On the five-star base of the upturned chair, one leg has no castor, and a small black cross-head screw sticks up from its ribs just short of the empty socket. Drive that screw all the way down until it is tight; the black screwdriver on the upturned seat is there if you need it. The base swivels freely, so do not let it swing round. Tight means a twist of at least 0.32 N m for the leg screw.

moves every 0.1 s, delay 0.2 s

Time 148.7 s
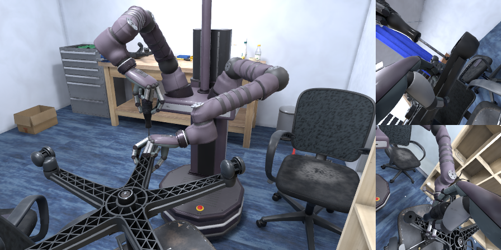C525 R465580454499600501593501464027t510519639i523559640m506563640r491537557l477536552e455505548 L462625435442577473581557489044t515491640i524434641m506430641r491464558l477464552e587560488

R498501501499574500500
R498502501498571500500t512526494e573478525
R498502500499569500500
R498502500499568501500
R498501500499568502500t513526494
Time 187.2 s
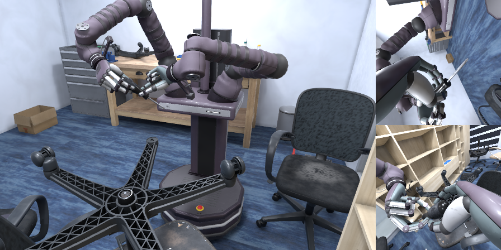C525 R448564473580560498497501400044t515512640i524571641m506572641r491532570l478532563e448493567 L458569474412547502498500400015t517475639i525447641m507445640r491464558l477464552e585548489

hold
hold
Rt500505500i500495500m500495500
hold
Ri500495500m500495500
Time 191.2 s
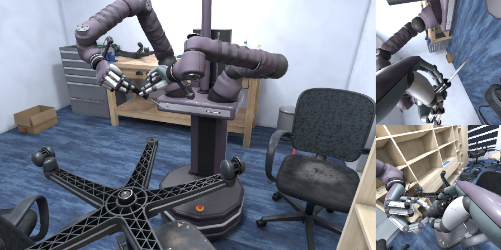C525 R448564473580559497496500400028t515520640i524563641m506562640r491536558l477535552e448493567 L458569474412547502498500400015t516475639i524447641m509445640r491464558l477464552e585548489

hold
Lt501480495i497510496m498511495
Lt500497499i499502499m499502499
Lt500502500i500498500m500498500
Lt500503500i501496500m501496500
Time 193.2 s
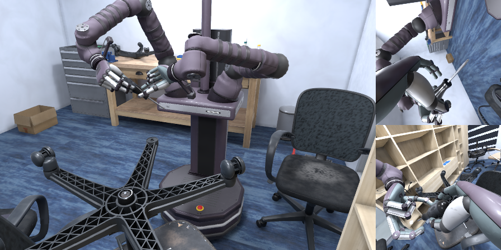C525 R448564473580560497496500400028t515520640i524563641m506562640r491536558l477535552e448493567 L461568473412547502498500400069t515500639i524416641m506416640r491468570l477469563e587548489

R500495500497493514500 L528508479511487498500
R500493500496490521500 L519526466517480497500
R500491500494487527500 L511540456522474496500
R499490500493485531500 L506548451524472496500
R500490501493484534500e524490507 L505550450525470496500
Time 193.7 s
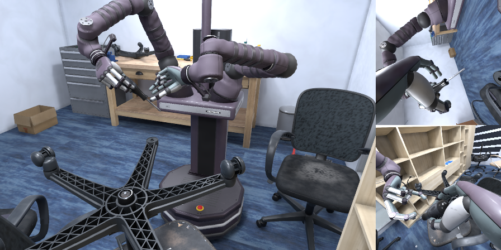C525 R447563473566575502507496400028t515520640i524563641m506562640r491536558l477535552e451491568 L470573463414550493517516403069t515500639i524416641m506416640r491468570l477469563e596550492

R500490501493484535500t504528493i498485495m499488495e527490508 L503550451525470496500
R501490501493483535500t504531491i498483494m499486494 L503550452525470496500
R502492501493483534500t504534489i497482493m500485493 L500550459525469496500
R504494498493481531500m500485493 L495550472526468495500
R510498493494479524500 L490549486527466495500
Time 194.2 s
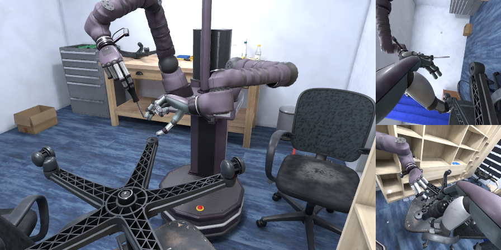C525 R445561473522597504532496405027t515520640i525563641m506561640r491536558l477535552e461487573 L472595442424561478556545430069t515500639i524416641m506416640r491468570l477469563e597558491

R518502485495475515500i497481493 L487548496528466495500
R526507478497472507500 L484547499525468496500
R529510474499470502500 L480545497519476497500
R532511472500470500500 L478540495512485498500
R532511472500470499500 L481531494
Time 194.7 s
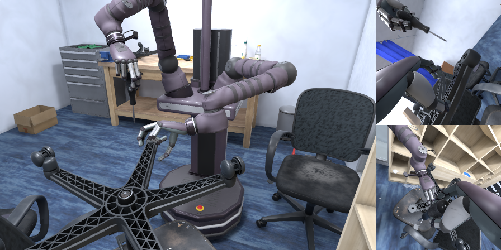C525 R451563466499600500564501423027t516520640i524564641m506561640r491536558l477535552e465489566 L467615437439575473580557481069t515500639i524416641m506416640r491468570l477469563e594556490

R532512473500471499500e503533453 L486520496502497499500
R529514476500473499500 L492510498
R523518481500478500500
R514523489500486500500
R506524495
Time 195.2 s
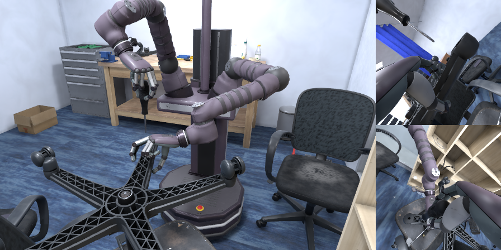C525 R464569454499600501590501456027t516520640i524564641m506561640r491536558l477535552e466501549 L462625435442577473581557489069t515500639i524416641m506416640r491468570l477469563e588561488

R502520500
R501514501
hold
hold
hold
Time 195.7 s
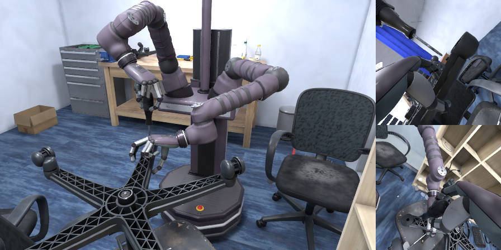C525 R465576453499600501591501459027t516520640i524564641m506561640r491536558l477535552e465505545 L462625435442577473581557489069t515500639i524416641m506416640r491468570l477469563e587561488

hold
hold
hold
R499499502
hold
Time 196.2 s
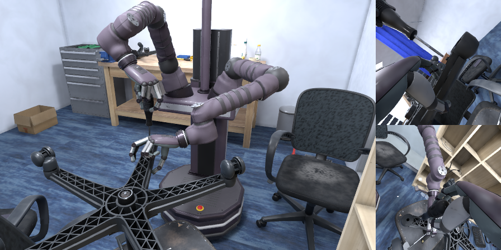C525 R465577453499600501591501459027t516520640i524564641m506561640r491536558l477535552e465505545 L462625435442577473581557489069t515500639i524416641m506416640r491468570l477469563e587561488

hold
R499498501
hold
hold
hold
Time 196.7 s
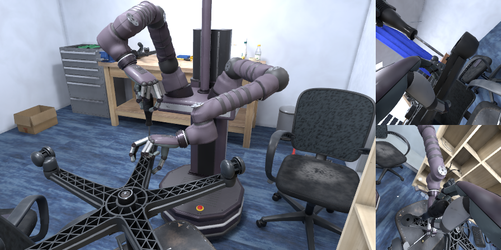C525 R465576453499600501591501459027t516520640i524564641m506561640r491536558l477535552e465505545 L462625435442577473581557489069t515500639i524416641m506416640r491468570l477469563e587561488

hold
Lt500496500i500505500m500505500
hold
Lt500496500i500505500m500505500
Lt500497500i500505500m500505500
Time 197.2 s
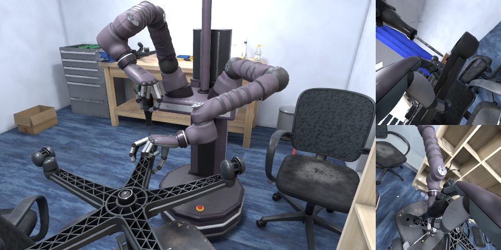C525 R465576453499600501591501459027t516520640i524564641m506561640r491536558l477535552e465505545 L462625435442577473581557489062t515497639i524420641m506420641r491468570l477469563e587561488

Rt502533489m500486494 Lt500497500i500505500m500505500
Lt500497500i500505500m500505500
Lt500497500i500505500m500505500
Lt500497500i500505500m500505500
Lt500502500i500505500m500505500
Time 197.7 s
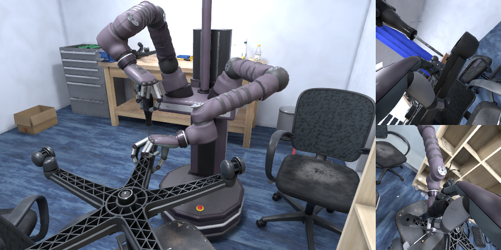C525 R465576453499600501591501459027t515520639i524564641m506562640r491536558l477535552e465505545 L462625435442577473581557489050t515493640i524428641m506428641r491468570l477469563e587561488

Li500505500m500500499
Li500506500m500499500
Li500502500
Lt500490500i499504499m500506499r500500499l500499499
Lt501477498i498510497m500512497r500499497l501499497
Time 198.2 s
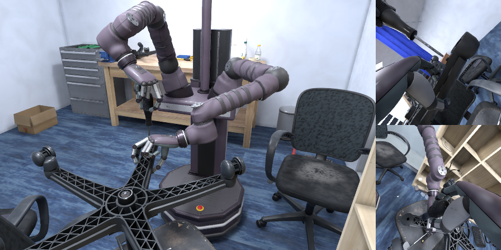C525 R465576453499600501591501459027t515520639i524564641m506562640r491536558l477535552e465505545 L462625435442577473581557489050t516495640i524433641m506428641r491468570l477469563e587561488

Lt502467494i498515494m499516494r500500496
Li498516494r500500496l500499497
Lt501467494i498518494m499518494r500499496l500500497
Lr500499497l500499497
Lr500499497l500499497
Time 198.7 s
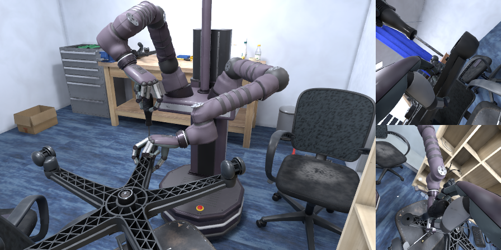C525 R465576453499600501591501459027t515520639i524564641m506562640r491536558l477535552e465505545 L462625435442577473581557489044t516491640i524434640m506431640r491467565l478467558e587561488

Lt501467493m500517494r500499497l500499497
hold
Lr500499497l499499497
hold
Lr500499498
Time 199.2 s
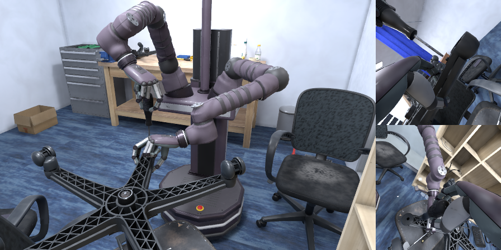C525 R465576453499600501591501459027t515520639i524564641m506562640r491536558l477535552e465505545 L462625435442577473581557489044t516491640i524434640m507431641r491465560l478466554e587561488

hold
hold
hold
hold
hold
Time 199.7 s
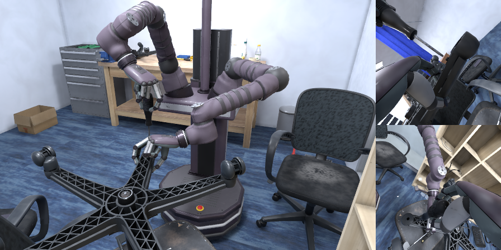C525 R465576453499600501591501459027t515520639i524564641m506562640r491536558l477535552e465505545 L462625435442577473581557489044t516491640i524434640m507431641r491465558l477465553e587561488

Lr500499499l500499499
hold
hold
hold
hold
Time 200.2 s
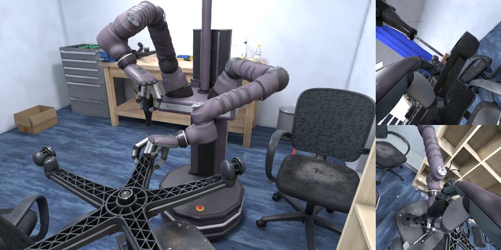C525 R465576453499600501591501459027t515520639i524564641m506562640r491536558l477535552e465505545 L462625435442577473581557489044t516491640i524434640m507431641r491464557l477464552e587561488

Rt504533489i496480492
hold
hold
R501502502
R501504503
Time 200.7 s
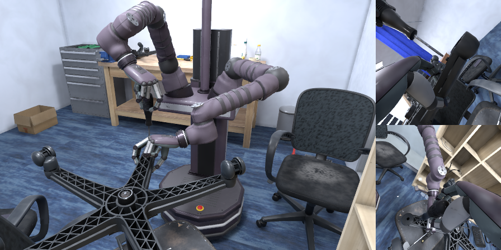C525 R465576453499600501591501459027t515520639i524564641m506561640r491536558l477535552e465505545 L462625435442577473581557489044t516491640i524434640m507431641r491464557l477464552e587561488

R501504503
R501502502
hold
hold
hold
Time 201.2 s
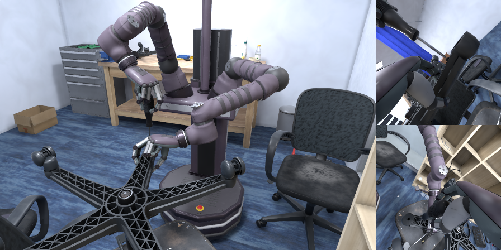C525 R466578453499600501591501459027t515520639i524564641m506561640r491536558l477535552e465505546 L462625435442577473581557489044t516491640i524434640m507431641r491464557l477464552e587561488

hold
Lt500467493i498517495m499517493
hold
hold
hold
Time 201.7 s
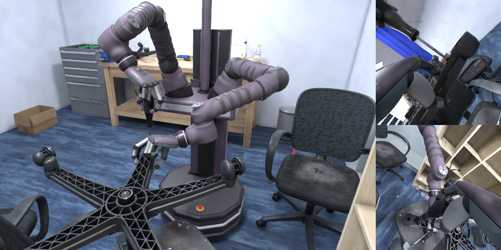C525 R466578453499600501591501459027t515520639i524564641m506561640r491536558l477535552e465505546 L462625435442577473581557489044t516491640i524434641m506431641r491464557l477464552e587561488

hold
hold
R499499501
hold
hold
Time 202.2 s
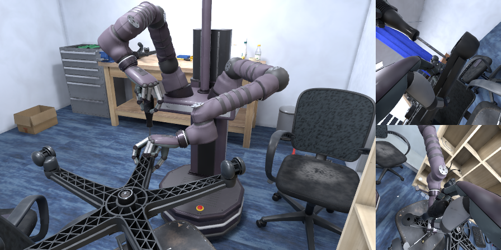C525 R466578453499600501591501459027t515520639i524564641m506561640r491536558l477535552e465505545 L462625435442577473581557489044t516491640i524434641m506431641r491464557l477464552e588561488

hold
hold
R500500502
R500501502
R500502502
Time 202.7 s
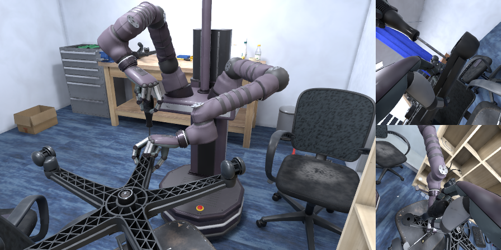C525 R466578453499600501591501459027t515520639i524564641m506561640r491536558l477535552e465505545 L462625435442577473581557489044t516491640i524434641m506431641r491464557l477464552e588561488

hold
R499501501
hold
hold
hold
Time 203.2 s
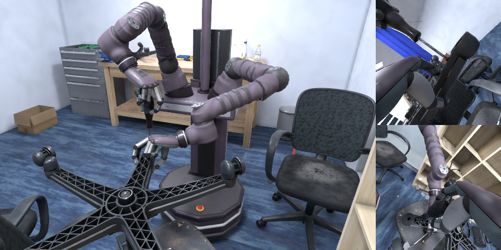C525 R465579453499600501591501459027t515520639i524564641m506561640r491536558l477535552e465505545 L462625435442577473581557489044t516491640i524434641m506431641r491464557l477464552e587561488

R500499502t502533490
hold
R500499502500504500500
R500500501499510500500
R500500501499516500500
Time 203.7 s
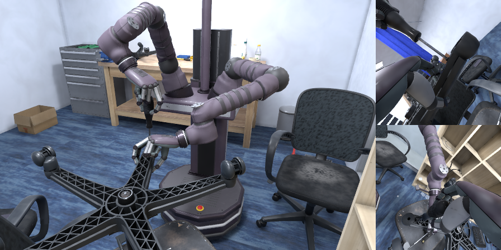C525 R465579453499600501591501458027t515520640i524564641m506562640r491536558l477535552e465505545 L462625435442577473581557489044t516491640i524434641m506431641r491464557l477464552e587561488

R499500501500519500500
R499500501500519500500
R499500501500518500500
R499499501499515500500
R499499502500512500500 Li498516495
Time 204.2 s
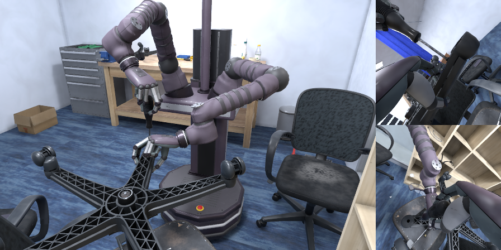C525 R465579453500600501578501438027t512520639i524563641m506562640r491536558l477535552e468500550 L462625435442577473581557489044t516491640i524434641m506431641r491464557l477464552e587561488

R499499502500509500500t507533489i497481493
R500499501500507500500e508498502
R500499501499505500500
hold
hold
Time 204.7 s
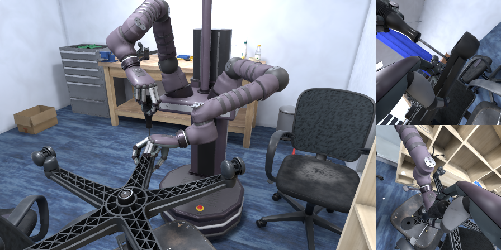C525 R465579453500600501569501428027t513520639i524563641m506562640r491536558l477535552e471498552 L462625435442577473581557489044t516491640i525434641m506431641r491464557l477464552e587561488

hold
hold
hold
hold
Rt507533489
